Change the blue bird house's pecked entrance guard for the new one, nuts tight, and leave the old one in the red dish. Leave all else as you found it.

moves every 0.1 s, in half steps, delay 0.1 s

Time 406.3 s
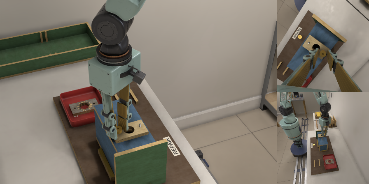C538 R485723492500600500450500414035e550541475

R500500500500418500500
R500500500500418500500
R500500500500418500500
R500500500500418500500
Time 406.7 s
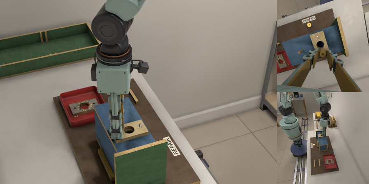C538 R485723492500600500509500400035e550541475

R500500500500418500500
R500500500500418500500
R500500500500418500500
R500500500500418500500
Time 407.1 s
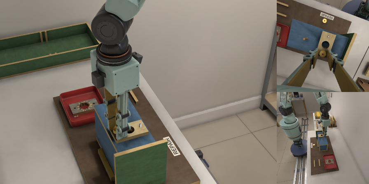C538 R485723492500600500566500425035e550541475

R500500500500418500500
R500500500500420500500
R500500500500420500500
R500500500500418500500
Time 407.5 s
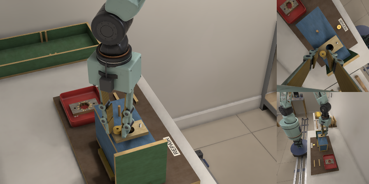C538 R485723492500600500597500477035e549541475

R500500500500418500500
R500500500500418500500
R500500500498418501500
R500500500498434501500
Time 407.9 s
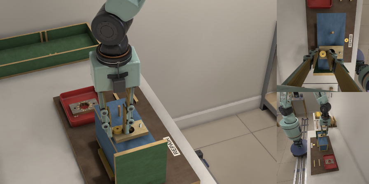C538 R485723492500600500592500538035e550541475

R500500500500466500500
hold
hold
hold
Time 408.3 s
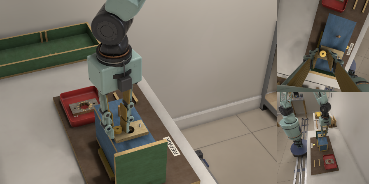C538 R485723492500600500586500552035e550541475

R500500500500500500475
R500500500500506500500
R500500500500534500500
R500500500500566500500
R500500500500580500500
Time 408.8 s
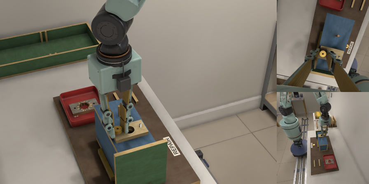C538 R485723492500600500593500536025e550541475

R500500500500582500500
R500500500500582500500
R500500500500582500500
R502500499500582500500
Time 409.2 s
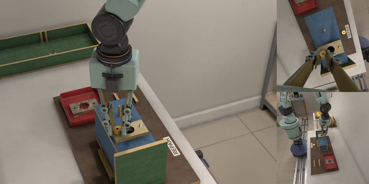C538 R485723492500600500597500475024e550541475

R502500499500582500500
R502500499500582500500
R502500499500582500500
R502500499500582500500
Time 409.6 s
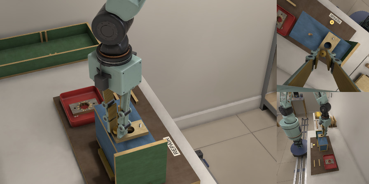C538 R485723492500600500564500423024e550541475

R502500499500582500500
R502500499500582500500
R502500499500582500500
R502500499500582500500
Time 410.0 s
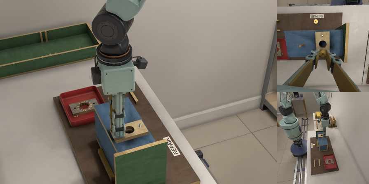C538 R485723492500600500507500400024e550541475

R502500499500582500500
R502500499500582500500
R502500499499582498500
R502500499499582498500
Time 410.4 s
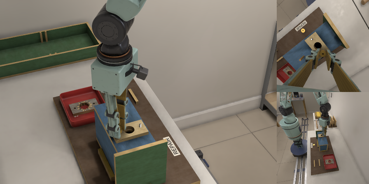C538 R485723492499600500454500411024e550541475

R502500499500582500500
R502500499500582500500
R502500499500580500500
R502500499499580498500
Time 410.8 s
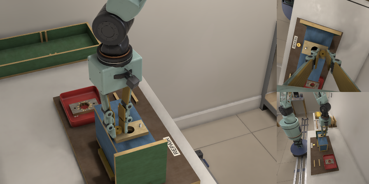C538 R485723492500600500408500462024e550541475

R502500499499582498500
R502500499500582500500
R502500499500582500500
R502500499500582500500
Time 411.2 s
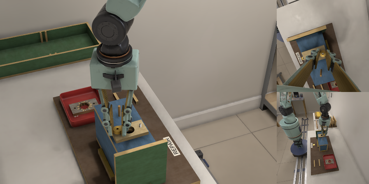C538 R485723492500600500403500522024e550541475

R500500500500582500500
R500500500500582500500
R500500500500582500500
R500500500500582500500
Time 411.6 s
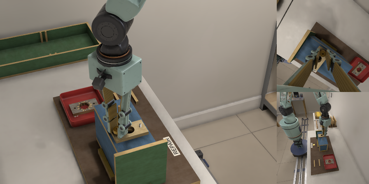C538 R485723492500600500434500575024e549541475

R500500500500582500500
R500500500500582500500
R500500500500570500511
R500500500500540500500
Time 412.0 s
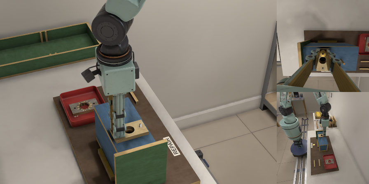C538 R485723492500600500490500599024e549541475

hold
hold
hold
hold
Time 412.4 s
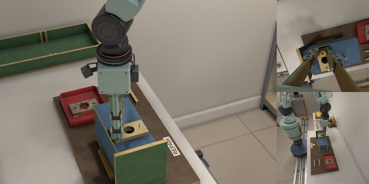C538 R485723492500600500500500600035e549541475

R500500500500490500500
R500500500500460500500
R500500500500430500500
R500500500500418500500
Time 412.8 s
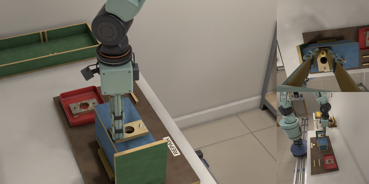C538 R485723492500600500473500596035e549541475

R500500500500418500500
R500500500500418500500
R500500500500418500500
R500500500500418500500
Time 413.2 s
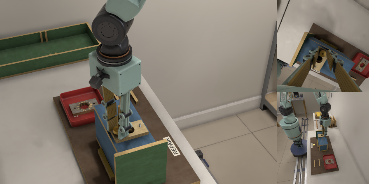C538 R485723492500600500426500568035e549541475

R500500500500418500500
R500500500500418500500
R500500500500420500500
R500500500499420498500
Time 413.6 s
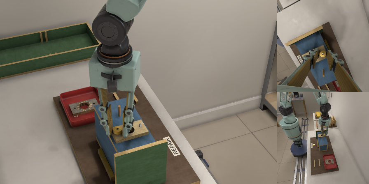C538 R485723492500600500400500505035e550541475

R500500500499418498500
R500500500500418500500
R502500499500418500500
R500500500500418500500
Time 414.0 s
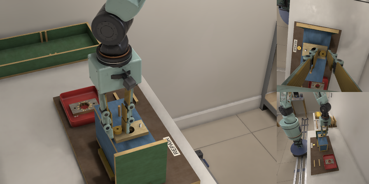C538 R485723492500600500416500445035e549541475

R498500501500418500500
R500500500500418500500
R500500500500418500500
R500500500500418500500
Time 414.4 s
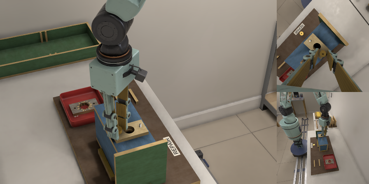C538 R485723492500600500457500410035e549541475

R500500500500420500500
R500500500500420500500
R500500500500418500500
R500500500500418500500
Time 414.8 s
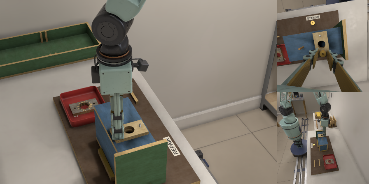C538 R485723492500600500525500403035e550541475

R500500500500418500500
R500500500500418500500
R502500499500418500500
R500500500500418500500
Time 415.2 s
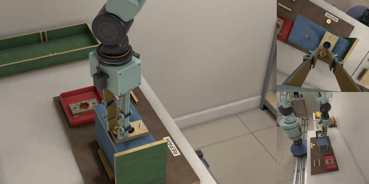C538 R485723492500600500577500436035e550541475

R500500500500418500500
R500500500500420500500
R500500500500420500500
R500500500500418500500
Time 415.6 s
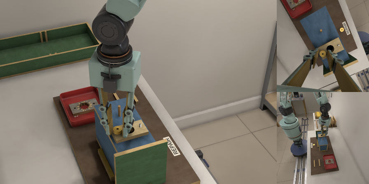C538 R485723492500600500600500492035e550541475

R500500500500418500500
R500500500500418500500
R500500500500434500500
R500500500500466500500
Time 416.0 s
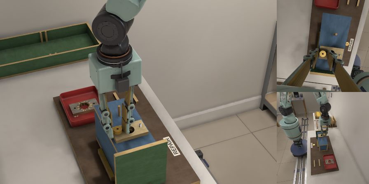C538 R485723492500600500588500548035e550541475

hold
hold
R500500500500500500474
R500500500500506500500
R500500500500534500500
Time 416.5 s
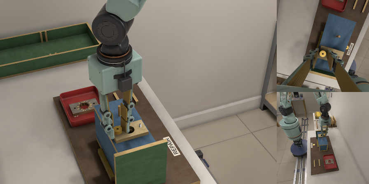C538 R485723492500600500586500552031e550541475

R500500500500564500500
R500500500500578500500
R500500500500580500500
R500500500500580500500
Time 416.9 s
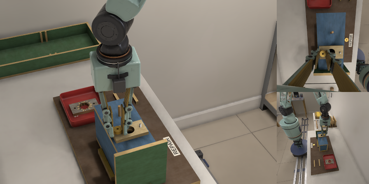C538 R485723492500600500600500507024e550541475

R500500500500580500500
R500500500500580500500
R502500499500580500500
R502500499500580500500
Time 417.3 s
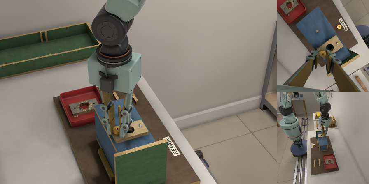C538 R485723492500600500586500449024e550541475

R502500499500578500500
R502500499500578500500
R502500499500580500500
R502500499500580500500
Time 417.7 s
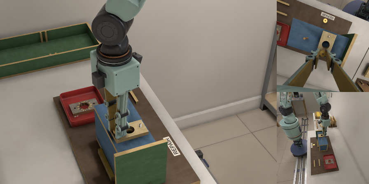C538 R485723492500600500542500409024e549541475

R502500499500580500500
R502500499500580500500
R502500499500580500500
R502500499500578500500
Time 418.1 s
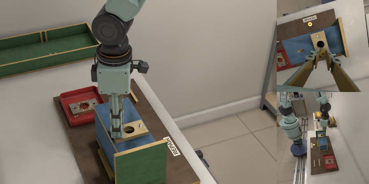C538 R485723492500600500482500402024e549541475

R502500499500578500500
R502500499500580500500
R502500499500580500500
R502500499500578500500
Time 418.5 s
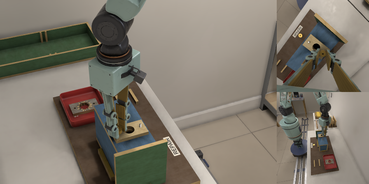C538 R485723492500600500430500429024e549541475

R502500499500580500500
R502500499500580500500
R502500499500580500500
R501500497500580500500
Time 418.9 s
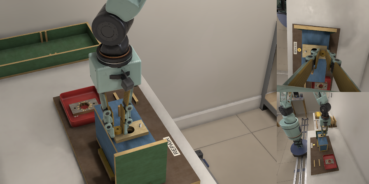C538 R485723492500600500402500481024e549541475

R501500497500578500500
R502500499500580500500
R502500499500582500500
R500500500500582500500
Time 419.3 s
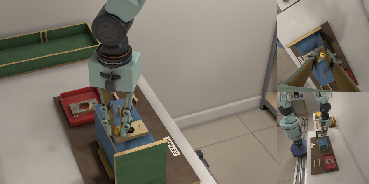C538 R485723492500600500408500540024e549541475

R502500499500566500500
R502500499500538500500
hold
hold
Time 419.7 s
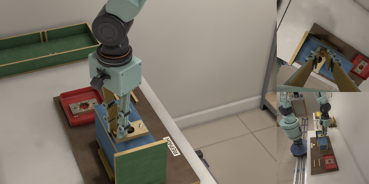C538 R485723492500600500430500571024e549541475

R500500500500534500500
R500500500500564500500
R500500500500552500500
hold
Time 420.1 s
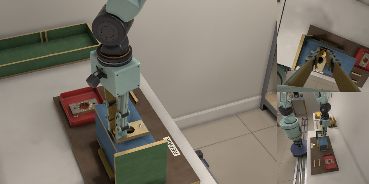C538 R485723492500600500453500588024e549541475

R500500500500504500500
hold
R500500500500504500500
R500500500500532500500
